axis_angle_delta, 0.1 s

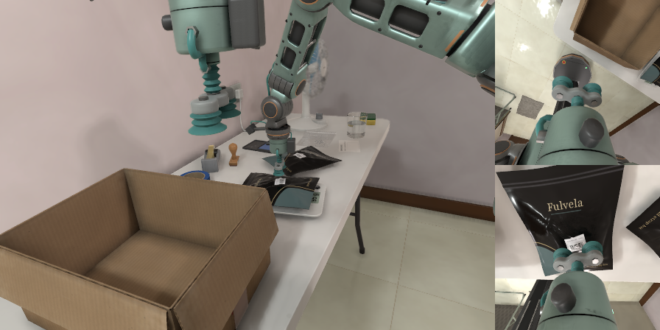R 484 -512 96, -1 0 -100, 0 -100 0, 40. L 457 42 405, 0 0 -100, 0 -100 0, 40. Camera 362 298 478, 24 -88 -40, -97 -23 -8

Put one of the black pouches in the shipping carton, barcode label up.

right position: 0.2 0.2 -0.1
left position: 0.0 0.0 0.0
